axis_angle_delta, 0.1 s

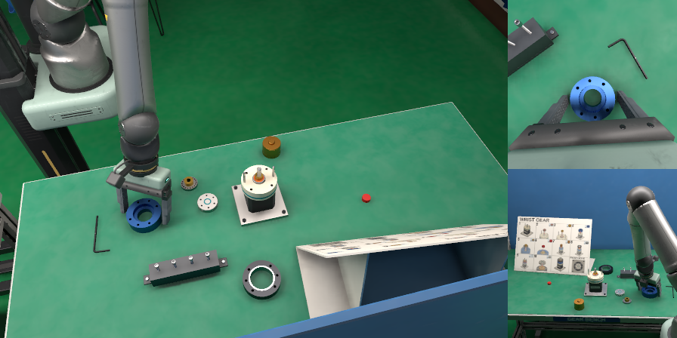R 154 -416 20, -17 -29 -94, -86 50 1, 93. Camera 291 -962 827, 13 60 -79, 97 -23 -2

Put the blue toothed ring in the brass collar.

position: 0.0 0.0 0.0; rotation: 0.01 -0.07 1.00 0.3
